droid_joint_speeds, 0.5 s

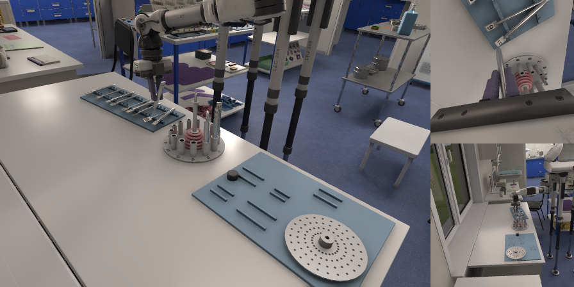R joints -59 103 101 132 92 82 26, 605 8 135, 3 18 -98, -99 14 -1, 13. Torso joints 648. Base. Camera 1138 751 529, -64 -56 -53, -69 72 7

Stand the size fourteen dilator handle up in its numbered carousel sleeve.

[0.12, 0.19, 0.30, -0.46, -0.14, 0.45, -0.46, 1.00, 0.000, 0.000, 0.000, 0.000]
